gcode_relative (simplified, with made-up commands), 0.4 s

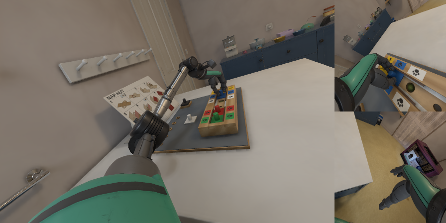R 475 -43 259, 0 0 -100, 100 0 0, 96, tips 15 -12 123, 21 106 124, 4 106 125, -13 107 122, -28 104 102. L 624 666 70, 12 4 -99, -96 -24 -12, 21, tips 15 -28 125, 23 -63 125, 6 -64 126, -10 -42 57, -22 -41 52. Base. Head 72 11. Camera 217 89 291, 20 93 -30, 87 -31 -38

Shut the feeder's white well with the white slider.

T2 G91 G1 X-10.6 Y-0.2 Z23.4 A-0.3 B0.1 C1.5 S36.3
T2 M100 (thumb) -0.1 1.8 0.1
T2 M100 (index) 0.2 -3.3 0.0
T2 M100 (middle) 0.0 -2.9 0.0
T2 M100 (ring) 0.1 0.9 5.7
T2 M100 (little) 0.8 2.0 3.0
